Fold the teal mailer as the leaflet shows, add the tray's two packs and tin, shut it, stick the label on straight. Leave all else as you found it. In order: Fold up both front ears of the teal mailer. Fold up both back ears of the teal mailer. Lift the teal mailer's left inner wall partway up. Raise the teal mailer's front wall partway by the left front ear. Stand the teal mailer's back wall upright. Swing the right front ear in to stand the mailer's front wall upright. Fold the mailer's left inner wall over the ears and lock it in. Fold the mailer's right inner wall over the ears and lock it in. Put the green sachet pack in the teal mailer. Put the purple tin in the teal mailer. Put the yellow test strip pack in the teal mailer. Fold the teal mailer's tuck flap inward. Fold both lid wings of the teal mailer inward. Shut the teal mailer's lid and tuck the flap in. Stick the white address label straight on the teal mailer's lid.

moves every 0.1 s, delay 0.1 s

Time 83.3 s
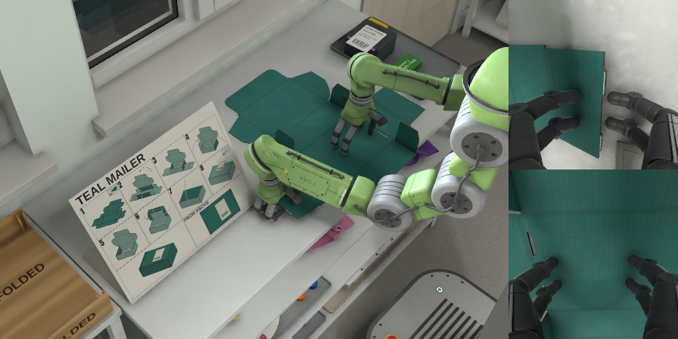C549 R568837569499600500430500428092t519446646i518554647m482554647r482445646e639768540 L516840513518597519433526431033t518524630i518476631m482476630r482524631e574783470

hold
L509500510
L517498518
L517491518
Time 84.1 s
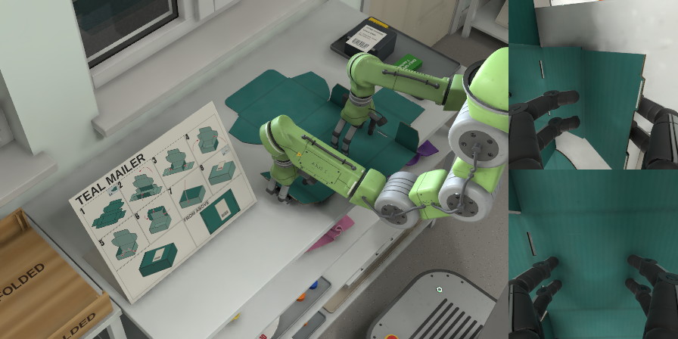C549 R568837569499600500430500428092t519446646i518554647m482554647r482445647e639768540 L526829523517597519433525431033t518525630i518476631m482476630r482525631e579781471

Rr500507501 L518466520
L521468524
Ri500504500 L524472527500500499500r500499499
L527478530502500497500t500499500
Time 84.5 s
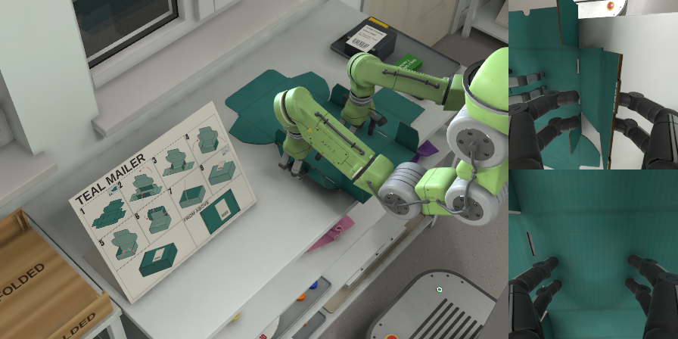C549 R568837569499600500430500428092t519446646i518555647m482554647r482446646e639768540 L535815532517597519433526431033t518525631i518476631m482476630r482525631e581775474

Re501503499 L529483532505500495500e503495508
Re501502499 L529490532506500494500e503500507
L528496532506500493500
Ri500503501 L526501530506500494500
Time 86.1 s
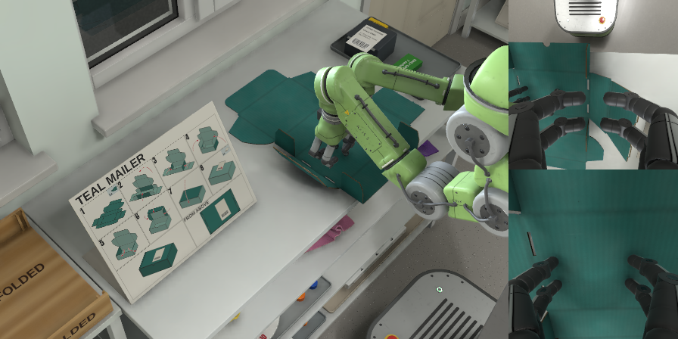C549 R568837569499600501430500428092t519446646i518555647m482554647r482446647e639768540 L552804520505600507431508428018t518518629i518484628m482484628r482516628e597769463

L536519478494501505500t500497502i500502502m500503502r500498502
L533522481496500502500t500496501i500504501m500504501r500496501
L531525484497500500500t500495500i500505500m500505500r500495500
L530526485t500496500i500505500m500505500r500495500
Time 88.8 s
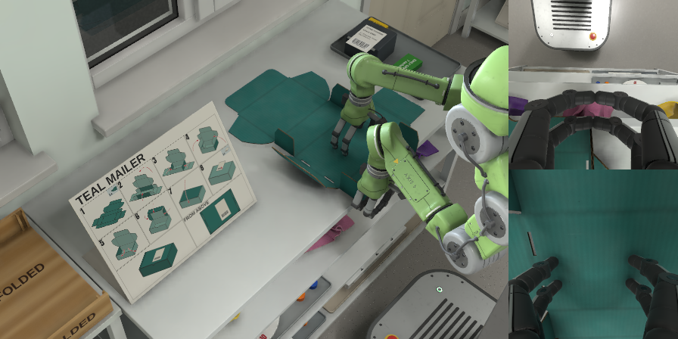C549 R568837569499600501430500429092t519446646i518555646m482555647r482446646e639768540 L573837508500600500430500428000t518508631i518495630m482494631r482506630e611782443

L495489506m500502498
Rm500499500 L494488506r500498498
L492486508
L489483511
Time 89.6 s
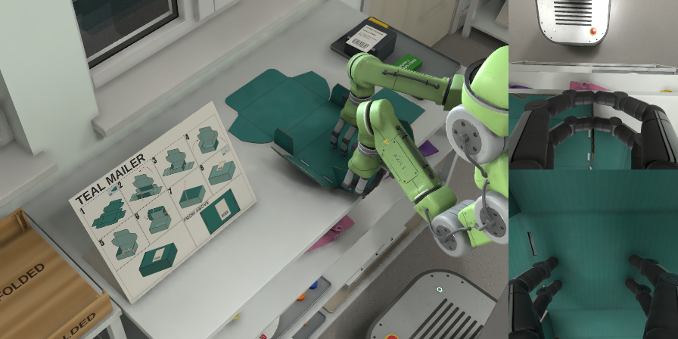C549 R568837569499600501429500429093t519446646i518555646m482554646r482446646e639768540 L565824516500600500430500428000t518508631i518495630m482494629r482506629e604779454

Ri500497502 L480494522t500499499
L480497522r500499500
Ri500497501 L479501522500501500500m500501500
L480505521r500500501
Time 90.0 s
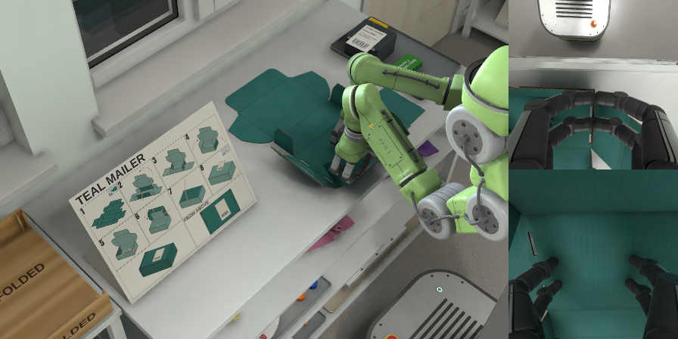C549 R568837569499600501429500429093t519446646i518555647m482554646r482446647e639768540 L557821525500600500430500428000t518508630i518495630m482493629r482506629e597778464

Re501503499 L482508519r500500501e486506519
L483511518
Ri500496501 L490505510
L502491498t500498499i500504498m500503499r500497499
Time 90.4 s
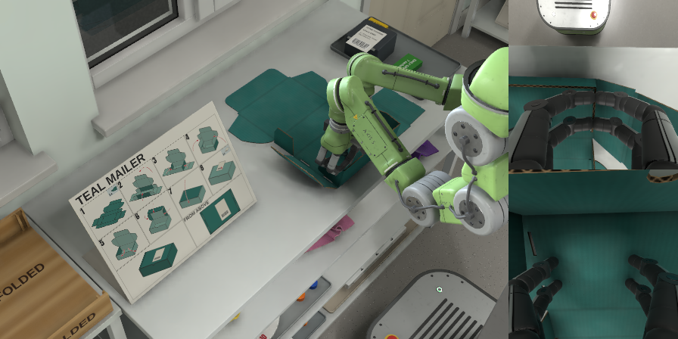C549 R568837569499600501429500429093t519446646i518555647m482554646r482446647e639767540 L550823532500600500430500429000t518507629i518495629m482493629r482507629e592779471

L500481499501500501500t500496498i500507497m500507497r500494497
L487476511t500495497i500508496m500508496r500492496
L473479523502500502500i500508496m500508497
Ri500496501r500505501 L466485531504500505500
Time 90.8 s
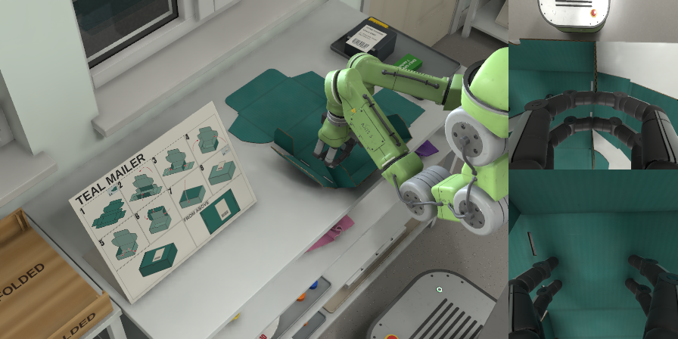C549 R568837569499600501429500429092t519446646i518555646m482554646r482446647e639767540 L547815535499600502430500429000t518507630i518496630m482494629r482506629e589775476

L464489533505500506500t500495498i500508496m500509496r500492496
L463490534506500506500r500491496
Ri500495501 L463490534507500506500
L463490533507500507500t500498499i500503499m500503499r500496499
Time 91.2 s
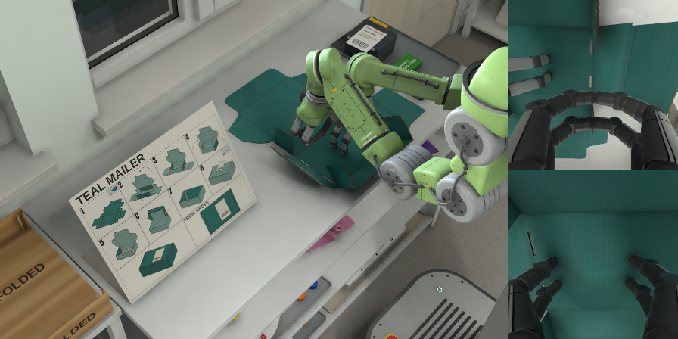C549 R568837569499600501429500429093t519446646i518555646m482554646r482446646e639767540 L531810549491599509430500429000t518507630i518496630m482494630r482506630e579772487

L464493533507500508500t500499500i500502499r500497499
Ri500495502 L466499533507500508500t500499499
L469508531508500509500m500503498r500497498
L475519527509500510500
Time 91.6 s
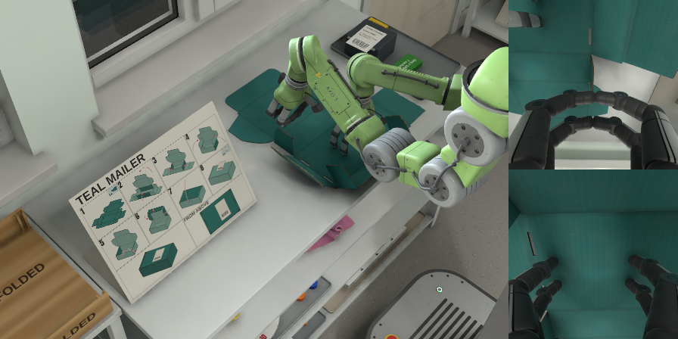C549 R568837569499600501429500429092t519446646i518555646m482554646r482446646e639767540 L515808564481597518430500429000t518508631i518495631m482494631r482506631e572770495

L479527524510500510500
Ri500494502r500505502 L481531522511500511500i500502498
L486525516508500509500m500503498
L494513508504500505500
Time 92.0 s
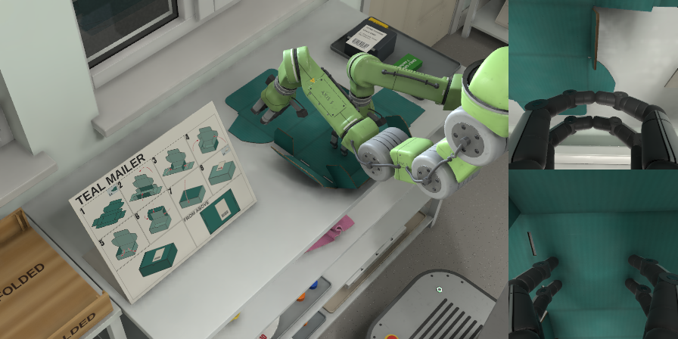C549 R568837569499600500429500429092t519446646i518555647m482554646r482446646e639767540 L506819574469590531430500428000t518508630i518495630m482494631r482506631e572774495

Lt500499499r500498498
Lm500502498
hold
hold
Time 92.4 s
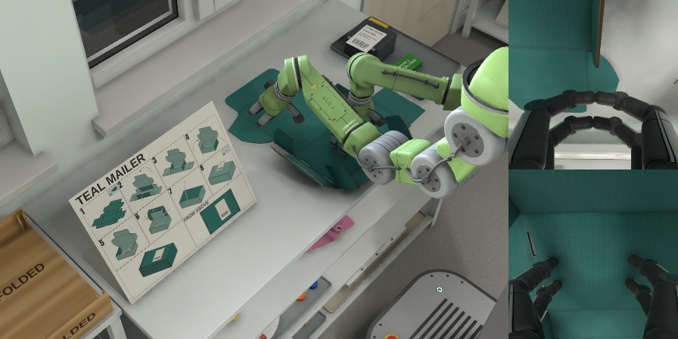C549 R568837569499600500429500429092t519446646i518555647m482554646r482446647e639767540 L505820575466588533430500428000t518508630i518495630m482494630r482507630e573774495

Ri500494501
L501501500
hold
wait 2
L501511500501500501500
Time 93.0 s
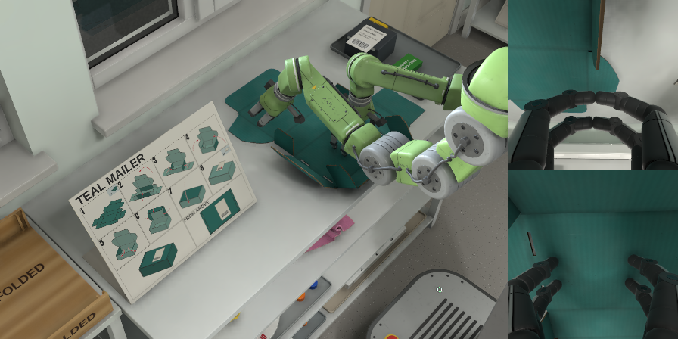C549 R568837569499600501429500429092t519446646i518555646m482554646r482445647e639767540 L505821575466588533430500428000t518508630i518495630m482494630r482506630e573775494

L502521499502500501500
Ri500493502r500506502 L503525498502501502500
L502524499502501503500
L502524499502500502500
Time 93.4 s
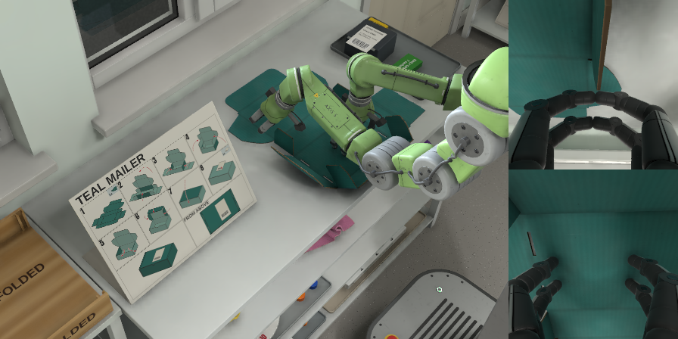C549 R568837569499600501429500429092t519446646i518555646m482554646r482445647e639767540 L506829574464587535430500429000t518508630i518495630m482494630r482506630e575778492

L502522499502500502500
Rr500506501 L503510498
L505496496r500498499
L505488496
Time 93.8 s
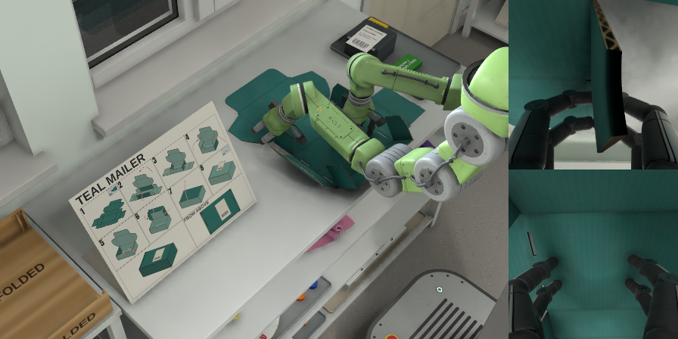C549 R568837569499600501429500429092t519446646i518555647m482554646r482445647e639767540 L507835574462585537430500429000t518508630i518495630m482494630r482506630e578780489

L505488496
L505486495
L508485493t500498499i500503499m500504498r500496498
L511483491t500497498i500504498m500505498
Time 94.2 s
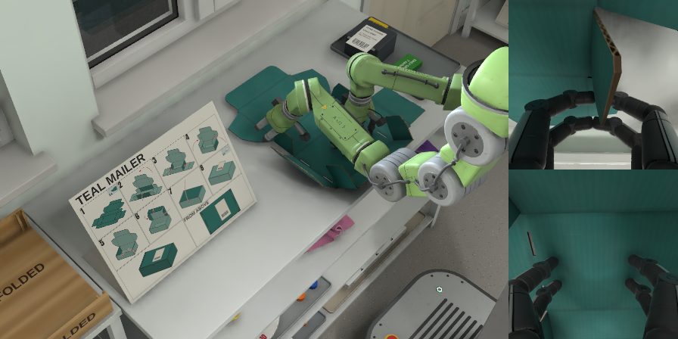C549 R568837569499600500429499429092t519446646i518555647m482554646r482446646e639767540 L509829571462585537430500429000t518508630i518496630m482494630r482506630e580781487

L515481488t500497498
L518483485499500499500t500496498i500505497m500505498r500494498
Ri500492501r500507502 L520487483498500498500i500506496m500506497r500493497
L522492481496501496500t500496498i500507496m500507497r500492497
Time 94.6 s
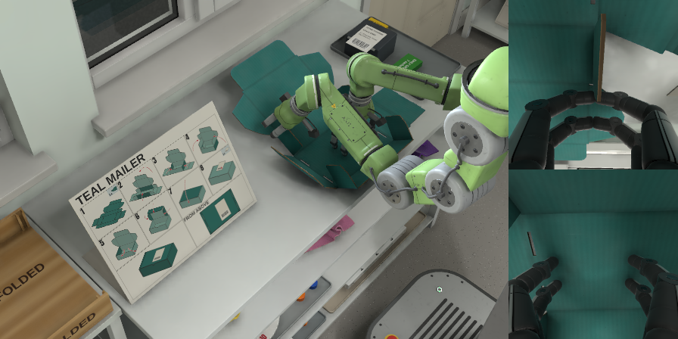C549 R568837569499600500429499429092t519446646i518555647m482554646r482446646e639767540 L515821566463585537430500429000t518507630i518496630m482494630r482506630e584783481

L523496480495500495500t500496498m500509496r500492496
L522502480494500494500t500495497i500508495m500510495r500491495
L522506481493500494500r500490495
Rm500501500 L520510482493500494500
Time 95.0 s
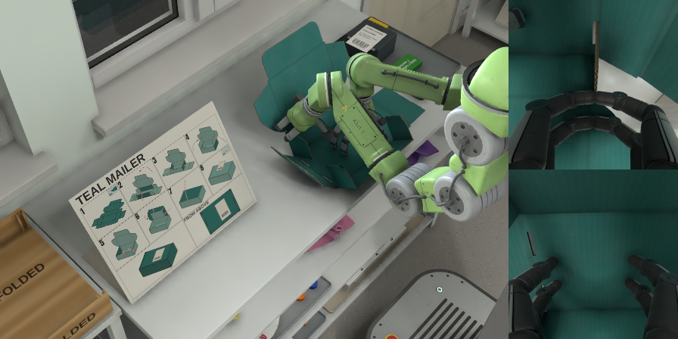C549 R568837569499600501429500429092t519446646i518554646m482554646r482445646e639767540 L525819557469590531429500429000t518507630i518496630m482494631r482506631e588783477

L518513484494500494500
Ri500492502 L513517487496500495500
L509519492497500497500
L504519496
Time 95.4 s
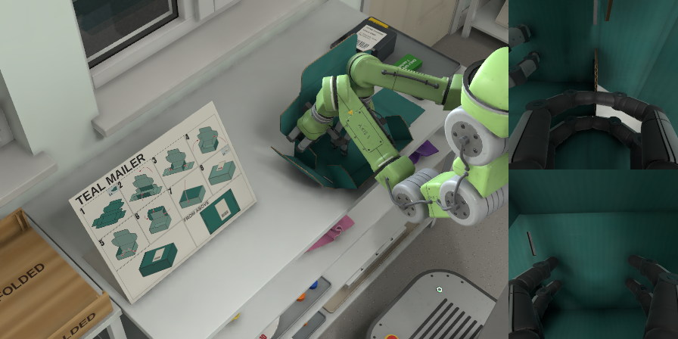C549 R568837569499600501429500429092t519446646i518555646m482554647r482445647e639767540 L531822551474593526429500429000t518507629i518496629m482494631r482505631e590783474

R504511500t500503500i500493501m500497500r500506501 L502520496
R505496501t500508500i500490500m500491500r500509500 L501519497
R508478503t500504500i500495500m500495500r500505500 L501519497
R511462506500500500500t500502500i500496500m500495500r500504500
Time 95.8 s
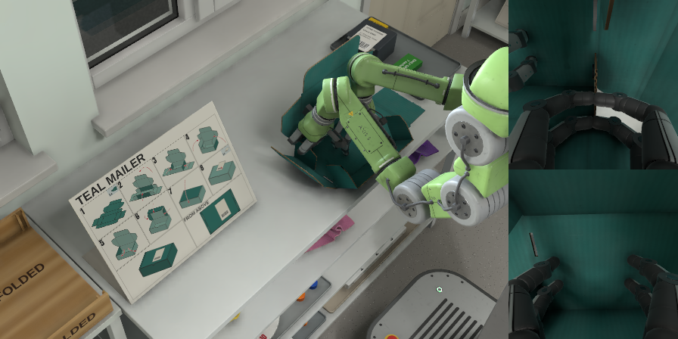C549 R569836569500600500430500429081t519451646i518548647m482549646r482452647e640766540 L532823551475594524429500429000t518506626i518494628m482494631r482505631e590783475

R520460507i500495499m500495499r500505499 Lt500496502
R529464508t500501500i500495499m500495499
R536470508t500503500i500495496m500494496r500505496
R540478504t500504500i500494493m500494493r500506493
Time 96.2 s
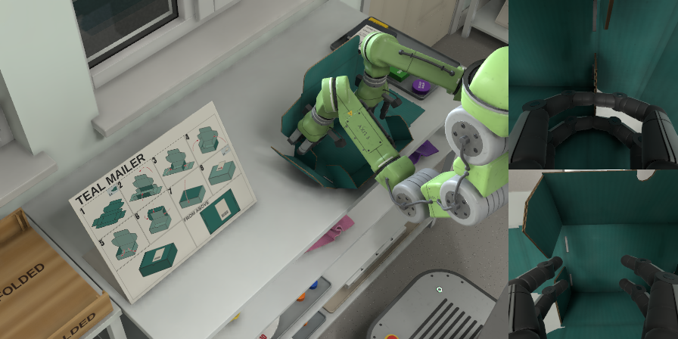C549 R580819572499600501430500429075t519452646i518544646m482544645r482457646e650762538 L532823551475594524429500429000t518506626i518494628m482494631r482505631e590783475

R540488499t500504499i500495493m500495493r500505493
R537502491t500504497i500496493m500496493r500504493
R532511485t500506494i500496493m500496493r500504493
R519510489t500505493i500495493m500495493r500504493
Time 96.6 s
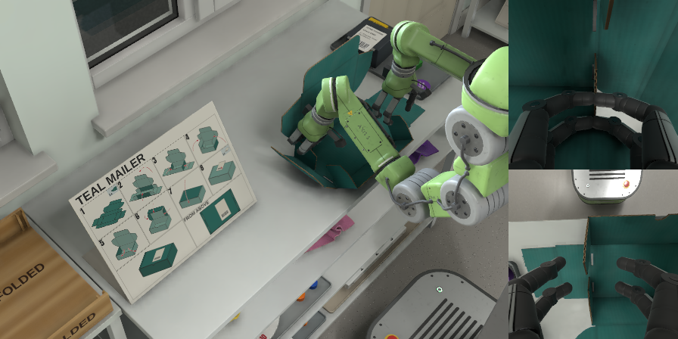C549 R596817570499600500430500429062t519458644i518536637m482536637r482464637e665762531 L532823551475594524429500429000t518506626i518494628m482494631r482505631e590783475

Rt500505493i500495495m500495495r500505495
Rt500504494i500495498m500495498r500505498
Rt500504494i500496499m500496499r500505499
Rt500504495i500495500m500495500r500505500
